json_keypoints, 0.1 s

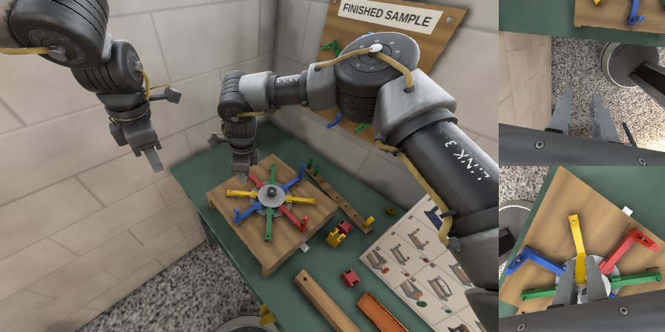R 535 20 177, -1 -1 -100, 100 -9 -1, 11. L 451 214 336, 0 0 -100, -86 -51 0, 24. Base. Head 0 47. Camera 130 1 668, 68 0 -73, 0 -100 0
{"right": {"points": [536.0, 20.2, 296.9, 519.1, 21.0, 177.1, 550.4, 18.1, 176.8]}, "left": {"points": [450.8, 213.8, 456.1, 432.1, 202.5, 336.1, 469.5, 224.9, 336.0]}, "base": [0.0, 0.0, 0.000], "head": [-0.001, 0.822]}

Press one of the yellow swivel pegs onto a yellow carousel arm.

{"right": {"points": [538.1, 57.4, 287.7, 527.8, 58.2, 167.8, 547.9, 55.2, 167.7]}, "left": {"points": [450.6, 213.3, 456.1, 431.9, 202.0, 336.1, 469.3, 224.4, 336.1]}, "base": [-0.1, 0.0, 0.000]}
